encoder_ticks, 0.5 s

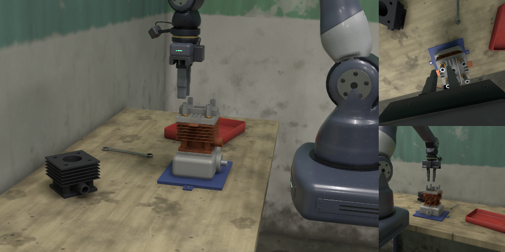R joints 12 23 97 0 60 170, 445 -80 978, 0 0 -100, -2 -100 0, 26. Torso joints 490. Base. Camera 203 1101 1238, 18 -94 -27, -98 -20 3
2181,2308,3148,2046,2733,3978,26,490,0,0,2048

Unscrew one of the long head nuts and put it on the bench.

2189,2317,3167,2055,2706,3965,26,490,0,0,2048
